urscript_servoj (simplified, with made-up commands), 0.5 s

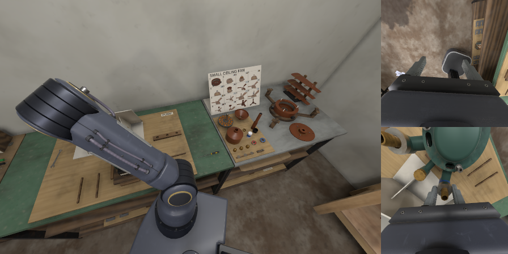R joints -23 42 -58 87 19 60 153, 500 -348 221, 0 0 -100, 11 99 0, 36. L joints -34 32 -77 86 16 73 -26, 436 400 324, 0 -1 -100, 26 -96 1, 92. Torso joints 565. Base. Head -76 52. Camera -8 -73 792, 14 -60 -78, -97 -24 0
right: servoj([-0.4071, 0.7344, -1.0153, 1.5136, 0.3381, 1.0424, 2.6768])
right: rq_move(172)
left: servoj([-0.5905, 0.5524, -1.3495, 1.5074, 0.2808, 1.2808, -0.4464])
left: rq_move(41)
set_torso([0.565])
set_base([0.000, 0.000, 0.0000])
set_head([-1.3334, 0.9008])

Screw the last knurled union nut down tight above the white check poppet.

right: servoj([-0.4331, 0.7545, -1.0659, 1.5188, 0.3796, 1.0544, 2.8426])
right: rq_move(137)
set_base([0.000, 0.000, 0.0003])
